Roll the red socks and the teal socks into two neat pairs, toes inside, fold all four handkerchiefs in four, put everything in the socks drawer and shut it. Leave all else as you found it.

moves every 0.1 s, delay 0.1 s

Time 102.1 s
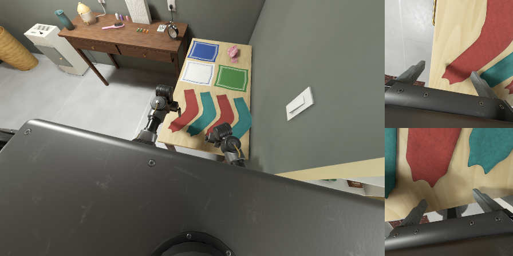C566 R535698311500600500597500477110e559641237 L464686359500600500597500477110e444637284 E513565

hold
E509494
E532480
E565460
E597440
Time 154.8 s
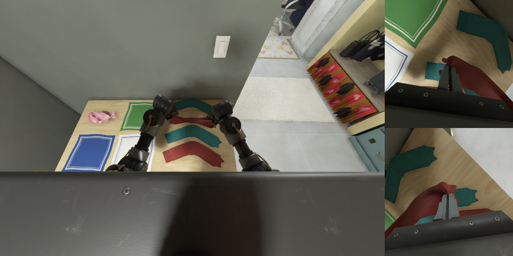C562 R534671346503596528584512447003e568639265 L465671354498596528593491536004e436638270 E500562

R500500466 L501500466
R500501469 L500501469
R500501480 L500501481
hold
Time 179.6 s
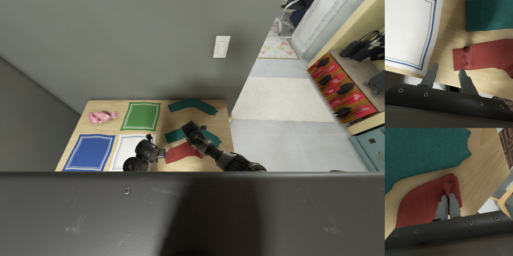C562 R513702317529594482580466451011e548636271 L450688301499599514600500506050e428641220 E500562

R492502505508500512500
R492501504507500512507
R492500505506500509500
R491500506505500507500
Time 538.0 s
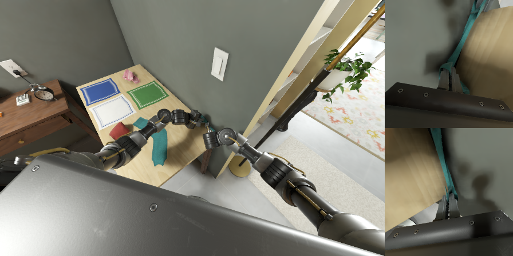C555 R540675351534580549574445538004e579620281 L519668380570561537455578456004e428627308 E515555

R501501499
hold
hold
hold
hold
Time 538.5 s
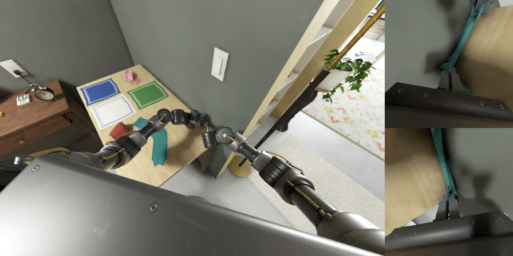C555 R539675351534580549574445538004e578620282 L518668381570562537455578456004e427627309 E515555

R503501498 L501499499
L501500500
L499501502
L499502502
L499501501
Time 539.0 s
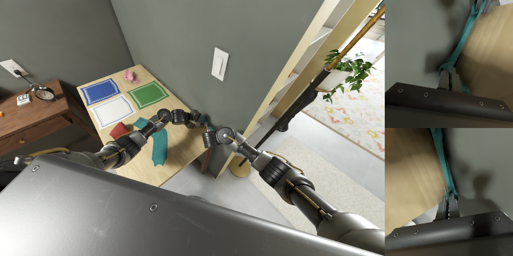C555 R539675351534581549575445538004e578620282 L518668381570562537455578456004e427626309 E515555

hold
hold
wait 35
R503501496498501498500 L510499488497501500500
R504501495497502497500 L520499476495502499500
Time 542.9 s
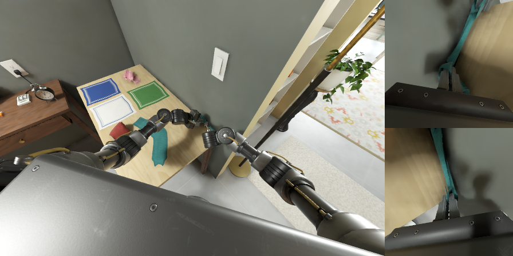C555 R539675351534581548574445538004e578620281 L519668380570562536455577455004e428627309 E515555

R504500495497503497500 L524499471494503499500
R504500495497503497500 L522499472494503499500
L521498473495504499500
R504499494499502498500 L520498473497506499500
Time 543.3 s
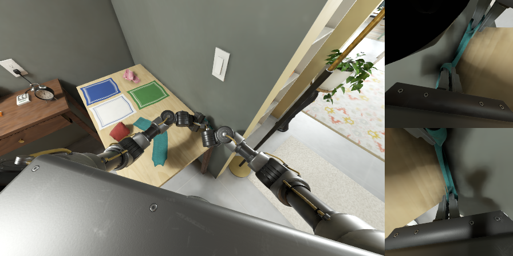C556 R540675349539581544574444538004e575622279 L525668373569565533456573448004e432628305 E515555

R504499494 L520497473
L520497473498508498500
R505499494 L519496474
hold
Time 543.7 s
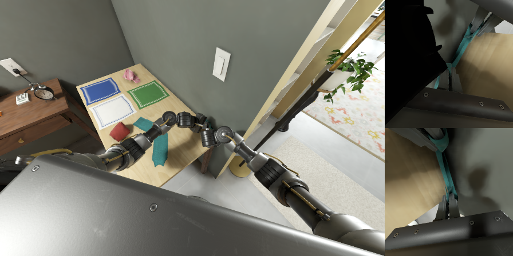C556 R541675349539581544574444537004e575622278 L527669371568565532456572447004e433628305 E515555

hold
L518496475
R505499493 L519496473
hold
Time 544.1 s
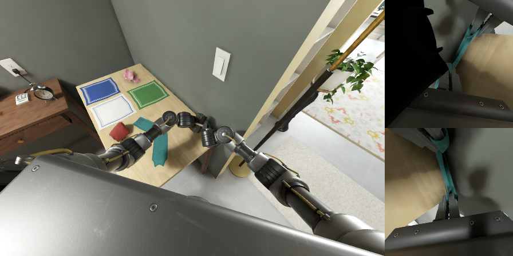C556 R540675349539581544574444537004e575622278 L527669371568565532456572447004e433628304 E515555

hold
R505499493
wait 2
R511499485 L509496485
R518499477 L501496495
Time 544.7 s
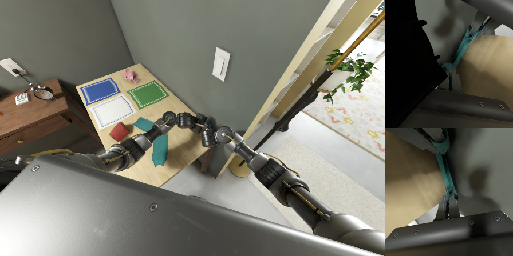C556 R541675348539581544574444537004e576623277 L527669371569565532456572447004e433628305 E515555

R520499474499500499500 L497495501
R520500476 L494496505
R519502479 L494497506
R518503482 L495498505
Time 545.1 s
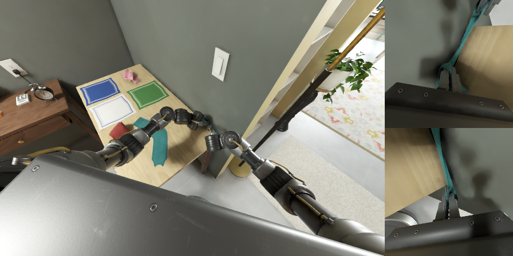C556 R545674343536581547574445539004e581626272 L523669376572564527454573449004e431625310 E515555

R516503483 L497497502
R516503483 L499497499
L501497498
hold
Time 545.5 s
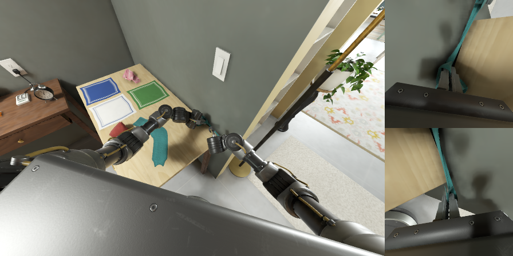C556 R545674342535581547574445539004e583627271 L521669377572564526454573449004e431624311 E515555

hold
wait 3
L503496495
L504496494
L504495493
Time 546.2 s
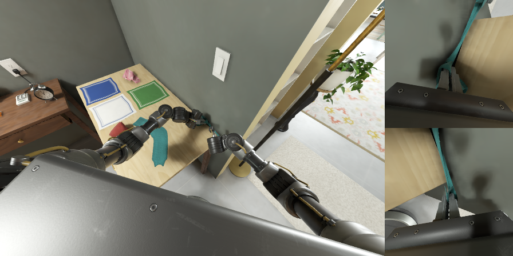C556 R545674342535581547574445539004e583627271 L522668377572564527454573449004e431624311 E515555

L504495493
hold
L503496496
hold
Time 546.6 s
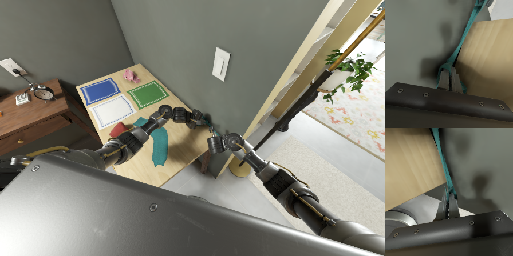C556 R546674342535581547574445539004e583627270 L522668376572564527454573449004e431624310 E515555

hold
hold
R508503493 L512497485
R501503501 L520497474
R498502505 L523497470
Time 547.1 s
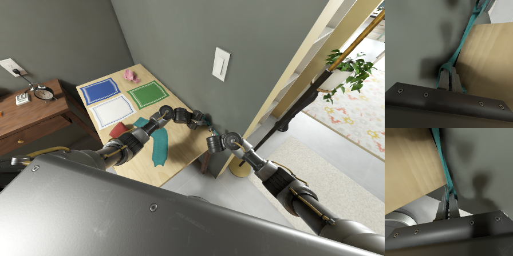C556 R544675344537581546574445539004e580625274 L524668373571564528454573449004e432626309 E515555

R496501505 L522497470
R497500503 L522496470
R499499500 L522496469
R501498497 L522495469
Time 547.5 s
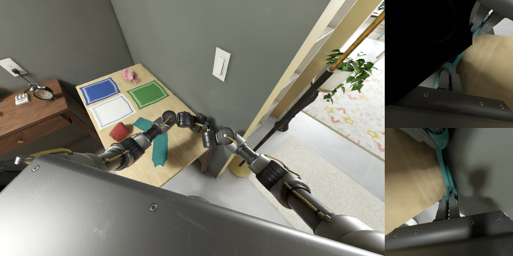C556 R541675348539581543574444538004e576622277 L527668370569565532456572447004e433628304 E515555

R502499495 L521495470
R504499495
hold
hold
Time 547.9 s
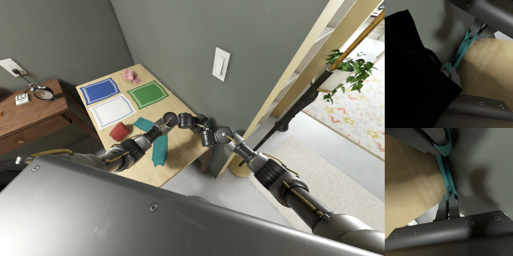C556 R540675349539581543574444538004e575622278 L528668369568565533456572446004e433629304 E515555

hold
R512499485 L511495484e504499503
R518499476 L503495493
R522499473 L498495499
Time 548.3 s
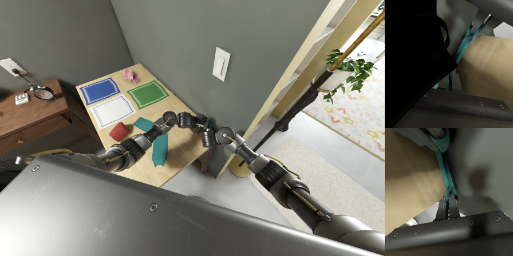C556 R542675346538581544574445538004e578624275 L527668371570565530455573448004e433628305 E515555

R522499475 L496495503
R520501478 L495497504
R518503480 L496497504
R517503481 L498497501
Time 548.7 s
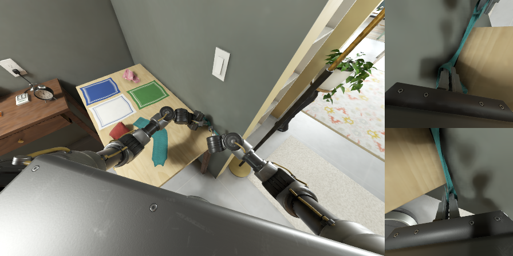C556 R545674342535581547574445539004e583627270 L524668375572564527454573449004e432625309 E515555

R518503482 L499496499
hold
hold
hold
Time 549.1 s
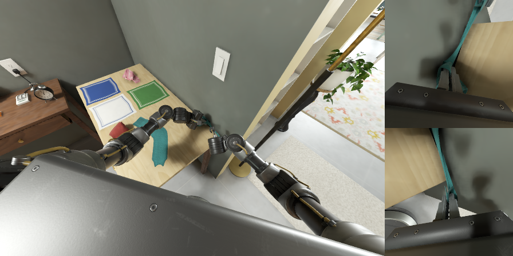C556 R546674341535581547574445539004e584627270 L523668376572564527454573449004e431625310 E515555

R516503483
R517503481
R517503481
hold
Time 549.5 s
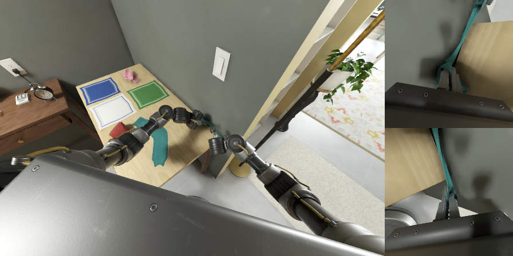C556 R547674340535581548574445539004e584628268 L523668375572564527454573449004e431625310 E515555

R516504483 L504497496
hold
hold
R509503492 L511496484
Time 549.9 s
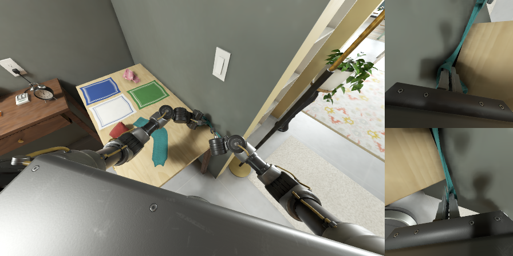C556 R547674340535581548574445539004e585628268 L523668375572564526454573449004e432625310 E515555

R502503501 L520496474
R499503504 L523497470
R497502504 L522497470
R497501502 L521497470
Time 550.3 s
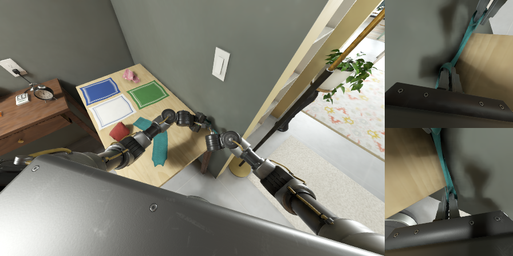C556 R544675345538581545574444538004e579625274 L527668370570565531455573448004e433628305 E515555

R499499499e488495507 L521496469
R501498496 L521496469
R503498495 L521495470
hold
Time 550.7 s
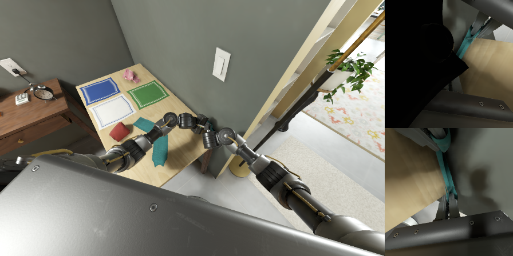C556 R542676347539581543574444538004e576623276 L529668368568565533456572447004e434629303 E515555

L519496473
hold
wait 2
R513498483 L510496483
R520498474 L502496493
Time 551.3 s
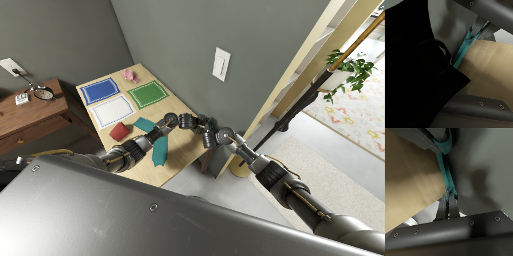C556 R542676347539581543574444538004e577624275 L529668368568565533456572447004e434629303 E515555

R523498471 L498495499
R523499473 L495495503
R521502476 L494497504
R520503479 L495497503
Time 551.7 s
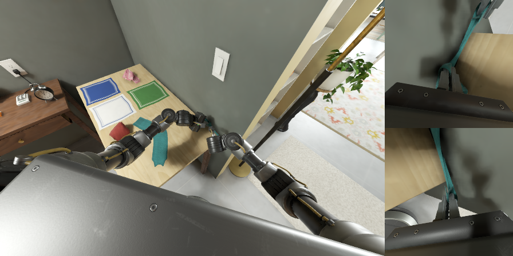C556 R546674340535581547574445539004e583628269 L525668373571564528454573449004e432626309 E515555

R519504480 L497497500
R518504481 L500497498
R517503482 L502497497
hold
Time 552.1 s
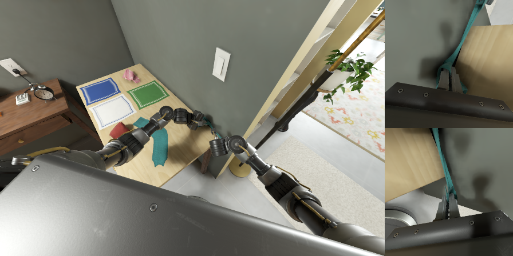C556 R548674339535581548574445539004e585628267 L524668374572564527454573449004e432625309 E515555

hold
hold
hold
R517504482
R519504480
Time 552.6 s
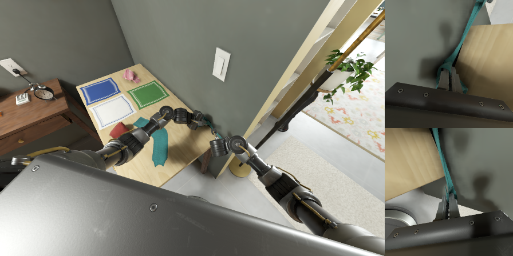C556 R548674339535581548574445539004e585629267 L524668374572564526454573449004e432625309 E515555

hold
hold
hold
R517504481 L504496495
R518504480
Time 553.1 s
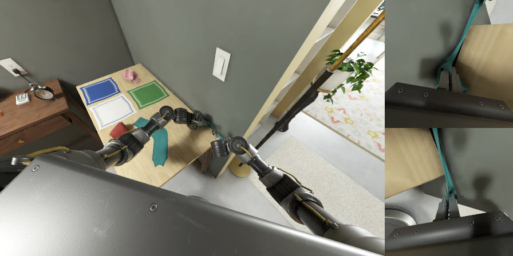C556 R549674338534581548574445539004e586629266 L524668374572564526454573449004e432625309 E515555

R518504480
hold
R503498495501500500500 B500500500
hold
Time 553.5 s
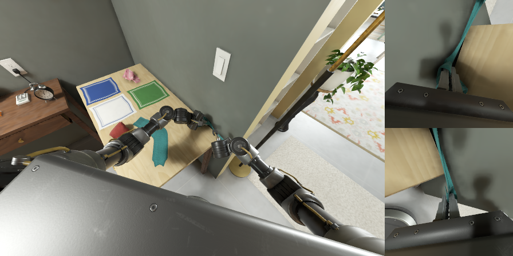C556 R549674337533581549574446540004e588627267 L524668374572564526454573449004e432625309 E515555

hold
hold
R510502489
hold
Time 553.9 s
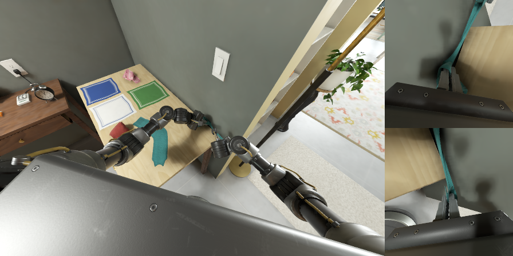C556 R547673340530580552574446540004e588627269 L524668375572564527454573449004e431625310 E515555

R507504494 L501498498
R502505501 L499497500
R498506507 L497497502
R494506509 L497498503
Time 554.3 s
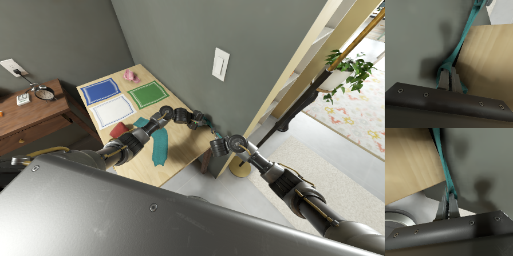C556 R545674343531580551574446539004e585624274 L522668376572564527454573449004e430624311 E515555

R495504508 L497499503
R496503506 L498500502
R498502503 L498500501
R499501500 L499499500
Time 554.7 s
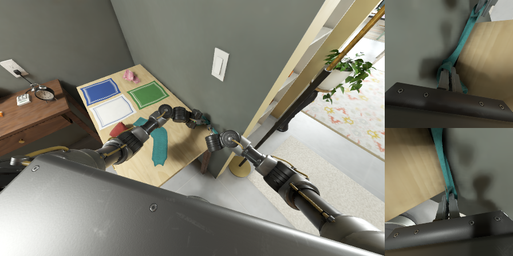C555 R542675348533580549574445538004e581622279 L521668378572564527454573450004e430624313 E515555

hold
L500499499
hold
hold
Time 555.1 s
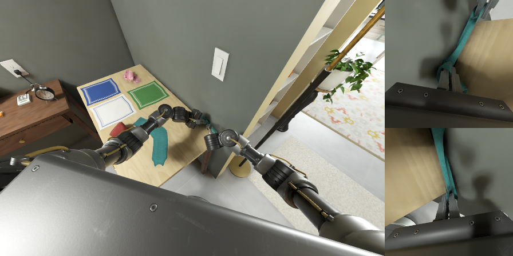C555 R542675348533580549574445538004e581622279 L521668378572564527454573450004e430624313 E515555

R503501498 L501500499
hold
R503500498
L500501501
L499502502
L499501502
